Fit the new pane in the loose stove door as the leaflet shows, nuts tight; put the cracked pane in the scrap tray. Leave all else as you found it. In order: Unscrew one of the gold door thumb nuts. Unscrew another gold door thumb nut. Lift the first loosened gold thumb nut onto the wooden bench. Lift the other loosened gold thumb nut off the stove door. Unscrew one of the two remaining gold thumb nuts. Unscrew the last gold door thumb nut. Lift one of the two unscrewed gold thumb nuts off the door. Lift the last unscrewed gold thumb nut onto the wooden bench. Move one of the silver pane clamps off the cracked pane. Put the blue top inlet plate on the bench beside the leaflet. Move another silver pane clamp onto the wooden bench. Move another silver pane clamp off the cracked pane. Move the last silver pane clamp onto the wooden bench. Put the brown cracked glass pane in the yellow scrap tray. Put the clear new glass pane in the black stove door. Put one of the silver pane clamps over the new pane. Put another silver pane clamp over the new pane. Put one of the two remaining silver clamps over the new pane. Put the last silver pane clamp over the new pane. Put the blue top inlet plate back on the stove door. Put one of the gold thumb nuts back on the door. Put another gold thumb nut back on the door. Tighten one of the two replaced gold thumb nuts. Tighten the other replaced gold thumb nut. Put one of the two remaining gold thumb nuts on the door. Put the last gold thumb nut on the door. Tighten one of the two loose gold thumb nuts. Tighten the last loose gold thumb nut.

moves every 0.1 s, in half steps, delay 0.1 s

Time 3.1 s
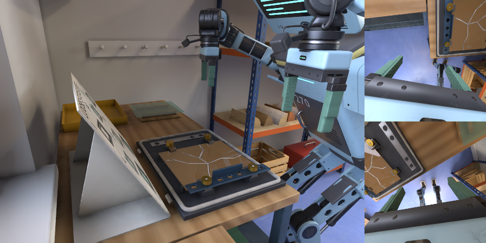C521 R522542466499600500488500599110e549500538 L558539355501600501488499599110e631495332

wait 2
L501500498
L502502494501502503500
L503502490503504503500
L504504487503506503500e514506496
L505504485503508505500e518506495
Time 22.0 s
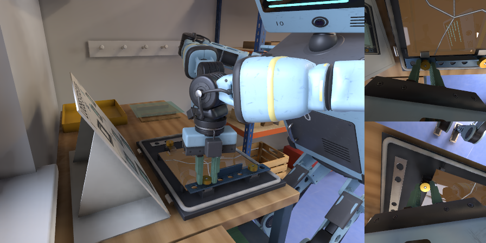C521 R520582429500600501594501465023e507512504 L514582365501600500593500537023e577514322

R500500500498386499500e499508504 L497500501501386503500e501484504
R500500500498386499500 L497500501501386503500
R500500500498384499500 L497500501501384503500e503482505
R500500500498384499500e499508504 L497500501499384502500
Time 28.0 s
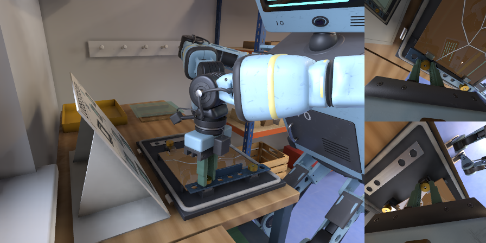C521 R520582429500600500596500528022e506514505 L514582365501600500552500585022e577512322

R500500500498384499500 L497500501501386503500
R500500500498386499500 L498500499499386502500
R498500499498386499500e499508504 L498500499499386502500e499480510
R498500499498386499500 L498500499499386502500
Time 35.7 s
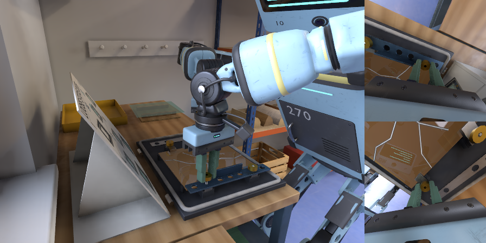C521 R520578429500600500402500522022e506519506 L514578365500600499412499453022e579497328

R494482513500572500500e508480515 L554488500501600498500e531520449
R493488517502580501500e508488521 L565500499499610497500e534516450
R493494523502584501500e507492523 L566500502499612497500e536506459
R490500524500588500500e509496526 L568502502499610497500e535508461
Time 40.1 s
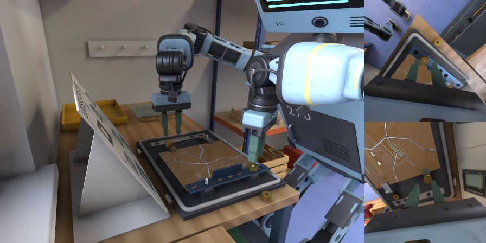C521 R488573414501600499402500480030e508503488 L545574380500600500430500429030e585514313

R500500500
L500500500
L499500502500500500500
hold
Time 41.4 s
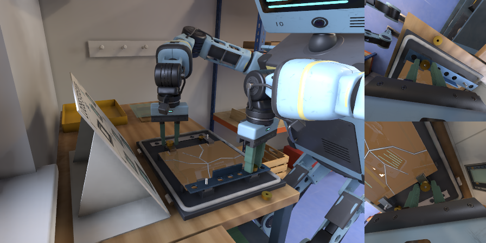C521 R488582414500600499401500488030e507507487 L545582379500600500426500433030e584519312

R500500500
R500500500500502500500
hold
R500500500500500500500
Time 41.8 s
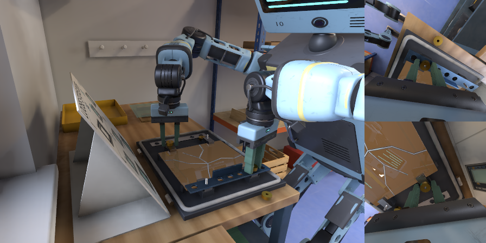C521 R488582414500600499401500489030e507507487 L546582379500600500426500433030e584520312

R500500500500500500470 L500500500500500500470
hold
hold
hold
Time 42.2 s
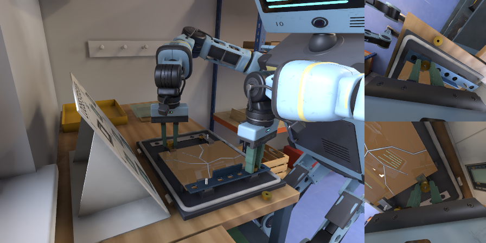C521 R488582414500600499401500489022e507507487 L546582379500600500426500433022e584520312

R500500500500492500500 L500500500500492500500
R500500500500450500500 L500500500500452500500e499490504
R500500500500406500500 L500500500500408500500
R500500500499388502500 L500500500500388500500e502486501
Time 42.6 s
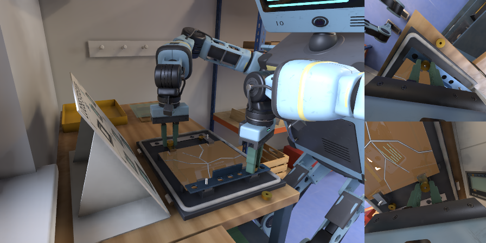C521 R488582414500600499411500455022e506508487 L546582379500600500454500411022e584518313

R500500500497384501500 L500500500502384501500
R500500500497384501500 L500500500499382502500e502488501
R500498500497384501500e497510503 L498500499499382502500
R500498500497382501500 L498498499499384502500
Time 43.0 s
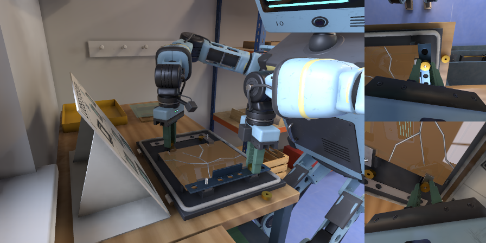C521 R488582414500600500488500401022e505512489 L546582379501600500548500412022e584516313

R500498500497382501500 L498498499499384502500e501486503
R500498500497384501500 L498498499499382502500e501484504
R500498500497384501500 L501498498499382502500e503480503
R500498500498382499500 L501498498499384502500
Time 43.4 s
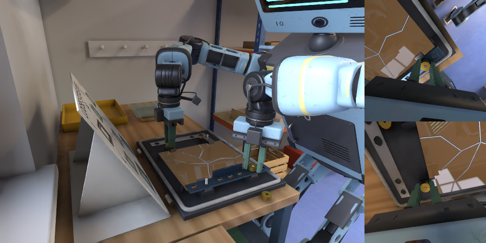C521 R488582414500600500560500420022e504514489 L546582380501600500596499470022e585513314

R500498500498382499500 L501498498499384502500e503480505
R500498500498384499500e499508504 L501498498499382502500
R500498500498384499500 L501498498499382502500
R501498498498382499500 L501498498501384503500e503484505
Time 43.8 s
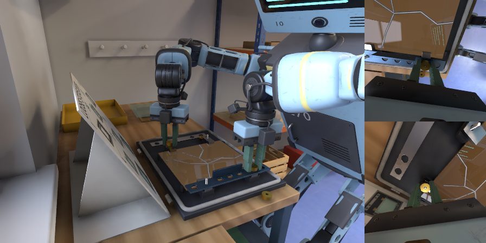C521 R488582414500600500600500495022e504517490 L545582380501600500584499554022e585509315

R501498498498382499500 L501498498501384503500
R501498498498384499500 L501498498499384502500e502480507
R501498498498384499500 L501498498500382500500
R501498498498382499500e499506504 L500498500500382500500e501478509
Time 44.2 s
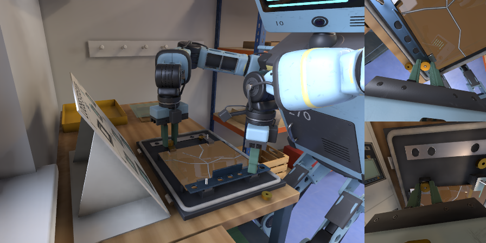C521 R488582414500600500568500573022e504520490 L545582379501600500512500599022e585506316

R501498498498382499500 L500498500499384502500
R501498498498384499500 L500498500499384502500e503474511
R501498498498384499500 L500498500499382502500
R501498498498382499500e499504504 L500498500499382502500e502474513
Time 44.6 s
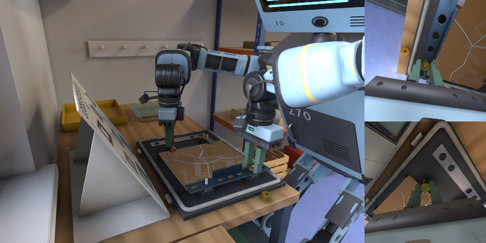C521 R488582414500600500488500599022e503521490 L545582379501600500432501573022e586501318

R501498498498382499500 L500498500501384503500
R500498500498382499500 L500498500501384503500e504472514
R500498500498392499500 L500498500501392503500
R500498500498432499500 L500498500499432502500
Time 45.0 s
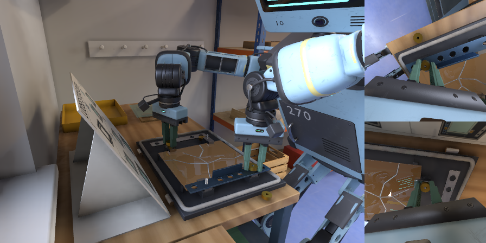C521 R488582414499600500414499550022e503523490 L546582379501600500400501490022e586496321

L500498500499474502500
R500498500498496499500
hold
hold
hold
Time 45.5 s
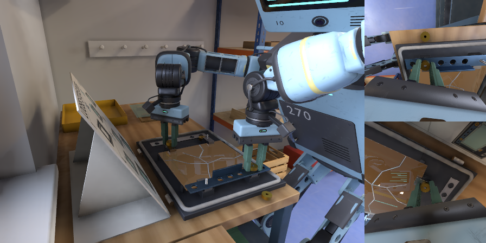C521 R488582414499600500411500546022e503523491 L546582379501600500401501485022e586495322

hold
R500496500 L499496502
hold
hold
R500496500498500499510 L499496502500500500510
R500496500498500499507 L499496502500500500507
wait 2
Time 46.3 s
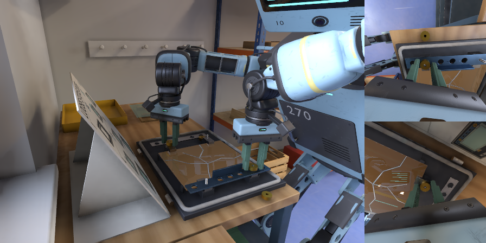C521 R488581414499600499411500546029e503523491 L545582380501600500401501485029e586495322

R500502500501526498500 L501502498500526500500
R500502500501572498500e501492498 L501502498500572500500e500512492
R500502500502602501500 L500500500500604500500
R500500500502612501500 L500500500500612500500
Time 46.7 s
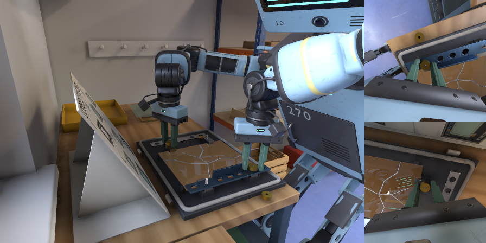C521 R488581414500600499440500580029e503522491 L545582379500600500405500531029e586497320

R500498500500614500500e502490501 L500500500500614500500e497524489
R500500500500614500500 L500500500498614499500
R502500501501614498500 L502500501498614499500e496522492
R502500501501616498500 L500500500499614497500e499518489
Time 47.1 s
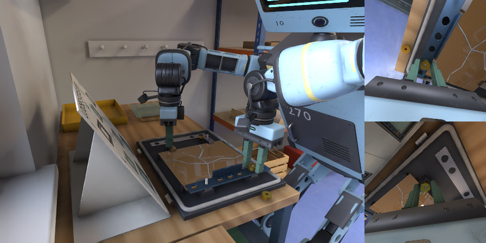C521 R488581414500600500521501598029e503520490 L546582379500600500460500592029e586503317

R500498500500616500500 L500500500501614498500
R500500500500614500500e502488501 L500500500500614500500e498520493
R500502500500614500500 L500502500500614500500
R500500500500614500500 L500500500498614499500e497514497
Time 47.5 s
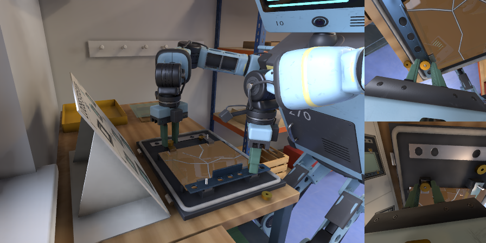C521 R488581414499600499588501547029e504518490 L546582379500600500543500590029e585507315

R500500500501614498500 L500500500498614499500
R500500500501614498500e503486497 L500500500498616499500e500512494
R500500500500614500500 L500502500501616498500
R500498500502614501500 L500500500501614498500e499514496
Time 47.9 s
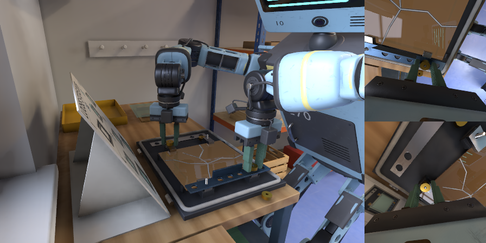C521 R488581414500600499594500465029e504516490 L546582379500600500597500526029e585511314

R500500500501614498500 L500500500498614499500
R500500500501614498500 L500500500498614499500
R499500502500614500500e503484497 L500500500500614500500e499514497
R500500500502614501500 L500500500500614500500
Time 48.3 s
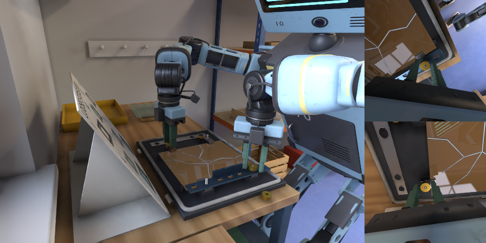C521 R488581414499600499525499403029e505513490 L545582379500600500577500436029e585514314

R500500500501616498500 L500500500500614500500e498510499
R500500500501616498500 L500502500501614498500
R500500500500588500471 L500500500500590500471
R500500500502542501500 L500500500500544500500
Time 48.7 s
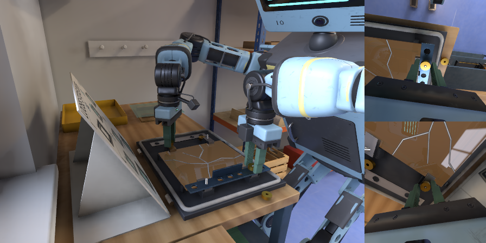C521 R488581414500600499455499411023e505511489 L546582379500600500515500401023e584517313

R500500500
hold
R500500500500474500500 L500500500500474500500e501488503
R500500500500430500500e499504502 L500500500500428500500
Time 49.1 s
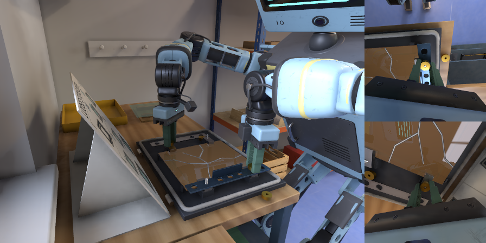C521 R488581414500600499460499408022e505511489 L546582379500600500521500402022e584516313

R500500500500398500500 L500500500499396502500
R500500500500386500500 L500500500499386502500
R500500500498384499500 L500500500500386500500e501486503
R500500500497386501500 L500500500500386500500
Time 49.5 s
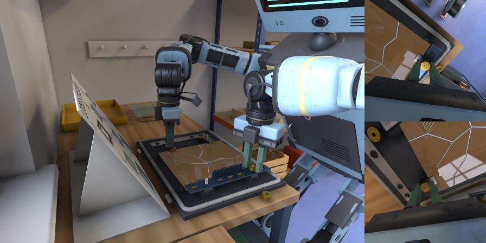C521 R488581414500600500549500413022e505514489 L546582380501600500590499457022e584513314

R500498500497386501500e498510506 L500500500499386502500
R500498500498386499500 L500498500499386502500e504484501
R500498500498386499500 L500498500501386503500
R500498500498386499500e499508504 L500498500501386503500e503482505
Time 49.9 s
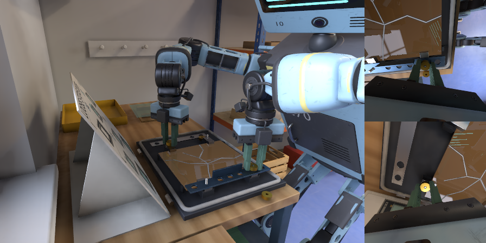C521 R488581414500600500595500469022e504516490 L545582380501600500595499530022e585511315

R500498500498386499500 L500498500499386502500
R500498500498384499500 L500498500499386502500e502478507
R500498500498384499500 L500498500499384502500
R500498500498386499500 L502498501499384502500e505476506
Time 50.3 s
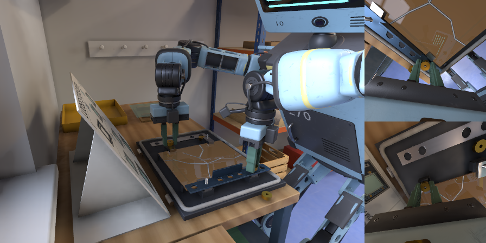C521 R488581414500600500586500552022e504519490 L545582379501600500539500592022e585507316

R500498500497386501500 L502498501499386502500
R500498500497386501500e499504504 L502498501499386502500e504476508
R500498500498386499500 L502498501499386502500
R500498500498386499500 L502498501499386502500e503476509
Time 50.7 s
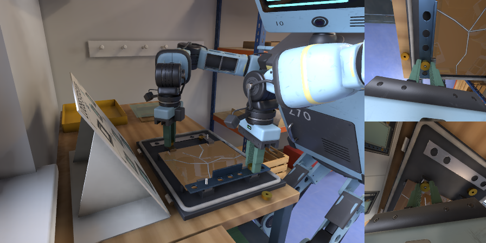C521 R488581414500600500517500598022e503520490 L545582379500600500456500590022e586502317

R500498500497386501500 L502498501502386501500
R500498500497384501500e499504504 L502498501502386501500e505474512
R500498500497384501500 L502498501501386503500
R500498500497386501500 L499498502499386502500
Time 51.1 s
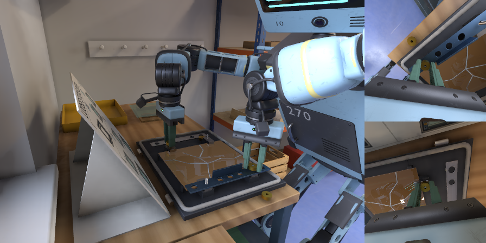C521 R488581414500600500437500577022e503522491 L546582379500600500404501526022e586497320

R500498500498412499500 L499498502500410500500e502476513
R500498500500456500500 L499498502502456501500
hold
hold
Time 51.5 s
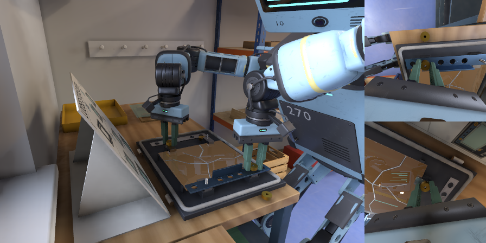C521 R488581414500600500411500546022e503523491 L546582379501600500401501486022e586494322

R500498500500500500510 L499498502500500500510
R500498500500500500507 L499498502500500500507
hold
hold
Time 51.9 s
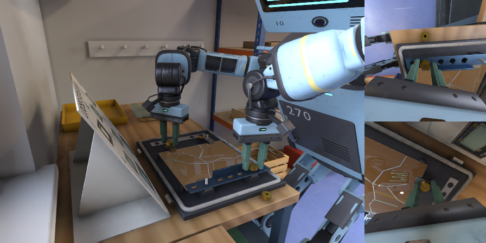C521 R488581414500600499411500546029e503523491 L545582380501600500401501485029e586494322

R500502500500508500500 L501500498502508501500
R500502500500548500500 L501500498500548500500
R500500500500590500500e501490503 L500500500500590500500
R500500500501610498500 L500502500500610500500
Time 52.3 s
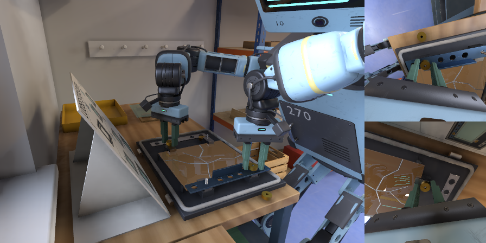C521 R488581414499600499432500573029e503522491 L546582379500600500402500520029e586497320

R500500500501614498500 L500502500500614500500e497524489
R500502500500616500500 L500502500498614499500
R500498500500614500500e502488501 L500500500498614499500e497514495
R500498500500614500500 L500500500500614500500
